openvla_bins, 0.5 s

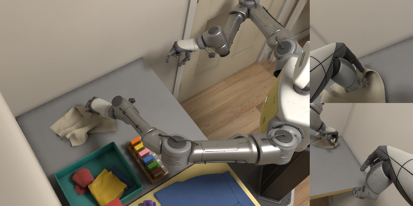R 91 -192 1736, -41 61 68, -91 -28 -29, 30, tips 13 19 134, 16 83 135, 7 47 80, -11 43 72. L -286 32 1697, -47 30 83, 79 57 25, 7, tips 16 -34 133, 17 -68 134, 7 -47 79, -11 -44 70. Base. Camera 1504, 6 -52 -85

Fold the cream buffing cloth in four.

128 128 128 128 128 128 74 128 128 128 128 128 128 128 128 128 128 128 128 125 128 130 131 123 132 0 129 116 125 129 139 125 128 128 126 128 128 126 128 128 128
